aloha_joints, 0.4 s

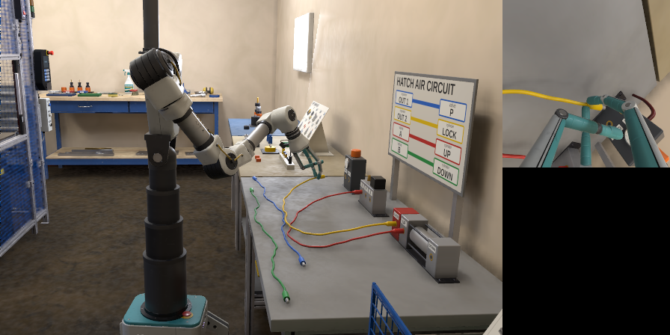R joints 30 -14 -56 86 0 -88 36, 577 236 61, 47 21 -86, 79 34 52, 34, tips 0 53 154, 7 3 200, -8 4 200. Torso joints 422. Base. Camera 402 -1666 545, -5 97 -23, 100 5 1
[0.531, -0.239, -0.978, 1.497, -0.005, -1.531, 0.623, 0.19, 0.000, 0.053, 0.154, 0.007, 0.003, 0.200, -0.008, 0.004, 0.200, 0.422, 0.000, 0.000, 0.000]

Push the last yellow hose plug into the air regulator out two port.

[0.744, -0.283, -1.064, 1.200, 0.097, -1.504, 0.968, 0.28, 0.000, 0.053, 0.155, -0.020, 0.000, 0.189, 0.019, -0.001, 0.189, 0.422, 0.000, 0.000, 0.000]
